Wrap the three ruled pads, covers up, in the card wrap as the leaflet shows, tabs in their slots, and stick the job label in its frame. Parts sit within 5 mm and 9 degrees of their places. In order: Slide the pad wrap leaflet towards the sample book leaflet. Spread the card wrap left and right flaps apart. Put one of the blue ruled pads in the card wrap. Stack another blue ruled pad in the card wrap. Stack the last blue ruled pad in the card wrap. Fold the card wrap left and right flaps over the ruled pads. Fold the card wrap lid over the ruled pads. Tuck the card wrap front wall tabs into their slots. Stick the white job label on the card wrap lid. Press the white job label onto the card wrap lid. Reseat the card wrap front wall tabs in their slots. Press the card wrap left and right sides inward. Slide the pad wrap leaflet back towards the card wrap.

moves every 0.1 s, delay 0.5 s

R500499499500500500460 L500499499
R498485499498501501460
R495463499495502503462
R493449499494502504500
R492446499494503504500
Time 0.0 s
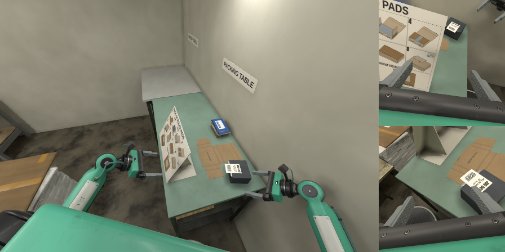C545 R571659316430559541554506584110e609649202 L465646330580554526533496406110e386644234

R492446499493503504500
R492446499493502504500
R495460499495502503500
R498481498
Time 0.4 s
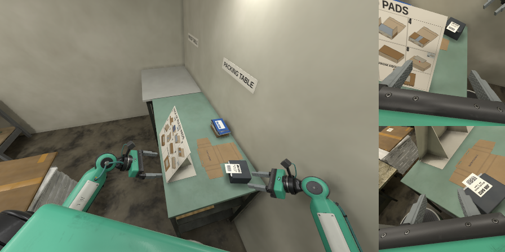C545 R570649316430559540556511582060e611648205 L465646330580554526533496406110e386644235

hold
hold
hold
hold
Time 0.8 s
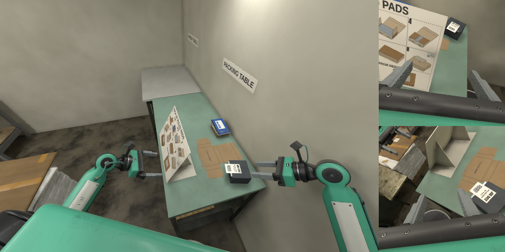C545 R567628316428559537558521578060e617645217 L465646330580554526533496406110e386644235

B500501500
B497506497
B493514493
B489524489
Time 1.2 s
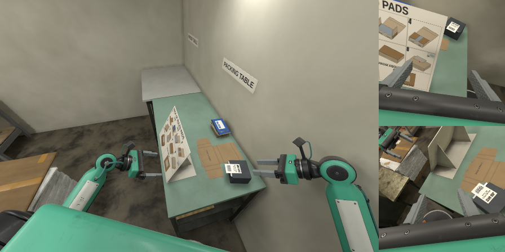C545 R566624315428559537559524577060e619645219 L465646330580554526533496406110e386644234

B485533485
R494498499 B482542481
R496499500500500500500 B479549478
R498499500 B477554475
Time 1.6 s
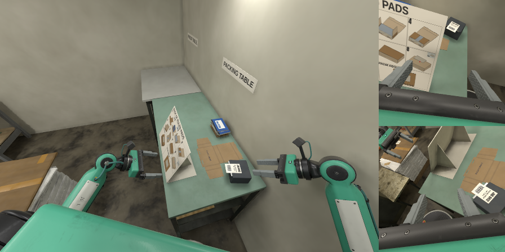C545 R566624315428558537559524577060e618645219 L465646330580554526533496406110e385644234

Re497502502 B475558473
B474560472
B473561472
B474560473
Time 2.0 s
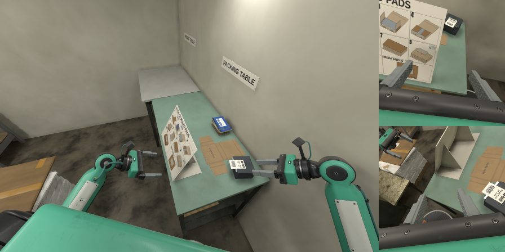C545 R566624315428559537558524578060e617645219 L464646330580554526533496406110e384644234

B475558474
B477553476
B479548478
B482540481
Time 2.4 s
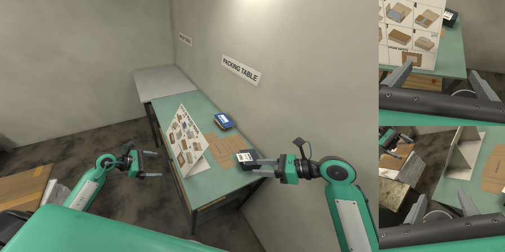C545 R566624315427558537558524577060e617645219 L465646330580554526533496406110e385644234

B485533485
B489524489
B494514493
hold
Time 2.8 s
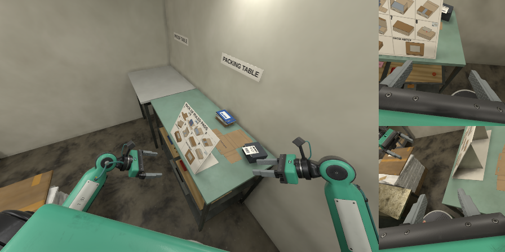C545 R567624316428559537559524577060e621645221 L465646331580554526533496406110e389644235

B504505498
B510510495
B516517492
B521523489
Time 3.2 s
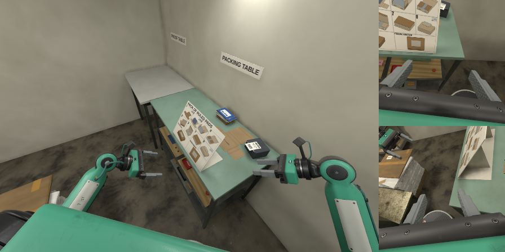C545 R567624316428559537559524577060e620645220 L466646331580553526533496406110e388644235

B527529487
B532534484
B536538481
B541542479
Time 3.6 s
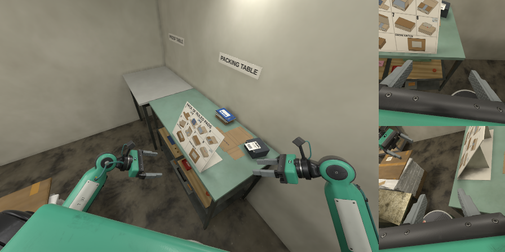C545 R566624316427558537558524577060e616645220 L464645331580554526533496406110e384644235

B544545478
B546547477
B547549476
B548550476
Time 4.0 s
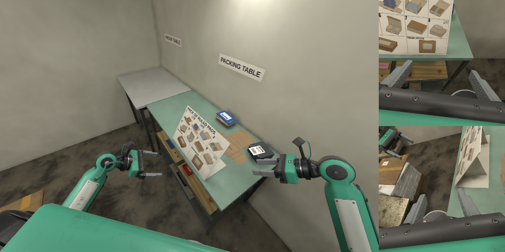C545 R566624316428558537559524577060e619645219 L465646331580554526533496406110e387644232

B548550476
B547549476
B545548477
B543545479
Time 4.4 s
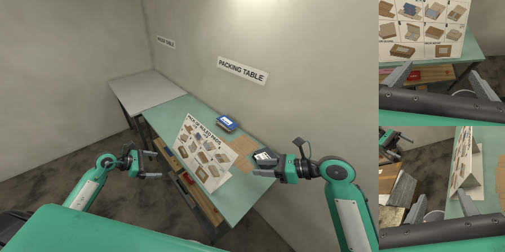C545 R566624316428558537559524577060e620645218 L465646330580554526533496406110e388644231

B540542480
B536537482
B531533484
B526528486
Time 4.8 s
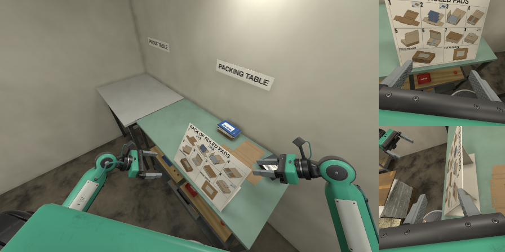C545 R566624315428559537559524577060e618645219 L465646330580554526533496406110e386644235

B520522489
B515515493
B509509496
hold
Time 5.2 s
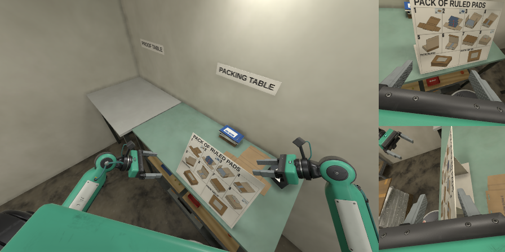C545 R567624315428559536559524577060e620645217 L465646330580554526533496406110e388644231

hold
hold
hold
hold
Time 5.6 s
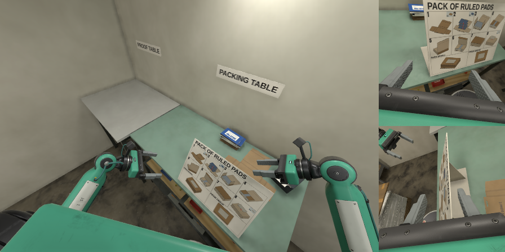C545 R567624315428559537559524577060e619645218 L465646330580554526533496406110e387644233

hold
hold
hold
R509510490496503505500
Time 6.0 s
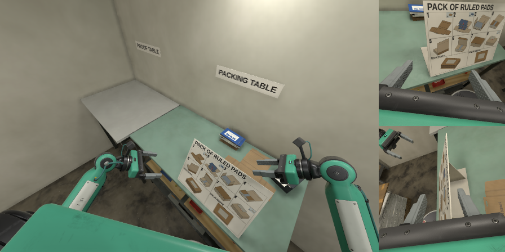C545 R566624315428558537558524578060e617645220 L465646330580554526533496406110e385644235

R518520483492506510500
R521524481491507511500
R519525481491507511500
R513526483492506509500
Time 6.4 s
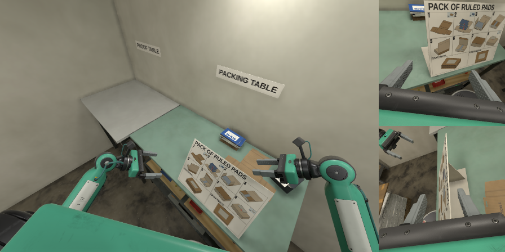C545 R566624315428559537558524577060e618645219 L465646330580554526533496406110e386644234

R506526484495504506500
R499526485
R495525485e485503480
R493525485e484503482
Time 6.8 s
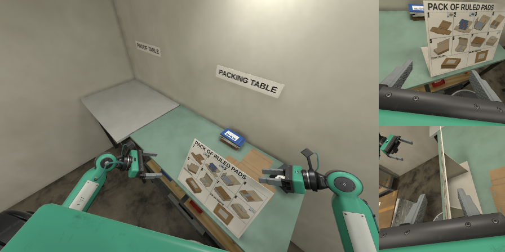C545 R573632309423552536560540569060e615646208 L465646330580554526533496406110e385644235

R492524486
R495515492
R498504497
hold
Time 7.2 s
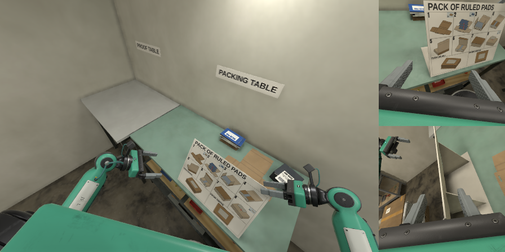C545 R575644303421548537560549563060e609647195 L465646330580554526533496406110e386644235

hold
hold
hold
R500498498
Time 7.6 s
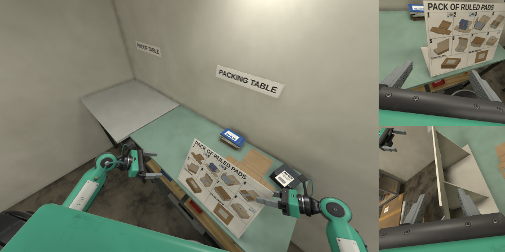C545 R573652299421548537560549563060e604648189 L465646330580554526533496406110e386644235

hold
hold
hold
R501500500500500500460
R501501500500500500460
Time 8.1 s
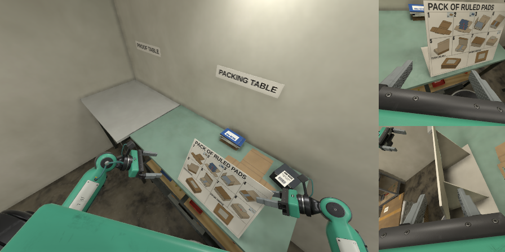C545 R573652299421549537560549563060e604648188 L465646330580554526533496406110e386644235

R501500500500500500460
R500499499500500500466
hold
R499500499
R497500502
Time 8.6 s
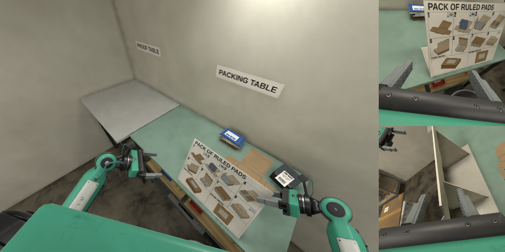C545 R573652299421549537560549563045e604648189 L465646330580554526533496406110e386644235

R494500505
R490500509
R485500514
R479500519
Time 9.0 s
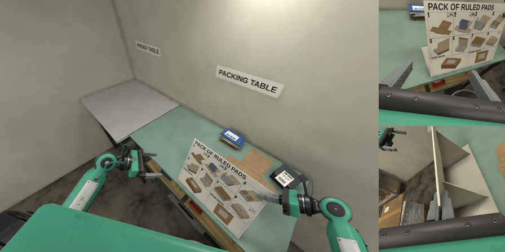C545 R573652299421548537560549563003e604648189 L465646330580554526533496406110e386644235

R473500523
R469500528
R466500531e484512535
R464500533e481511538
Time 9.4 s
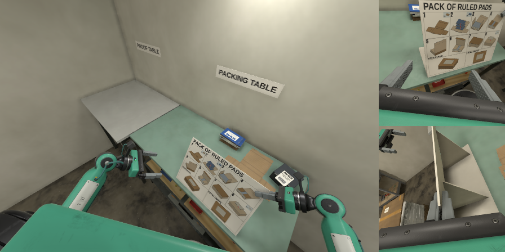C545 R571652302421548537560549563003e604649191 L465646330580554526533496406110e386644235

R462500534e480509539
R462501535
R462501535
R462501534
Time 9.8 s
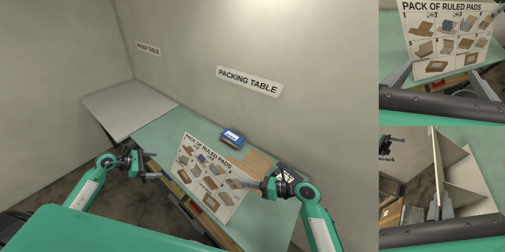C545 R558652314421548537560549563003e600653202 L465646330580554526533496406110e386644235

R462501535
R462501535
R462501535
R463501535
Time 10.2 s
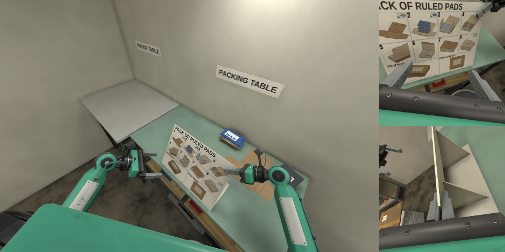C545 R542652329421549537560549563003e592657219 L465646330580554526533496406110e386644235

R463501534
R463501534
R463501534
R464502533
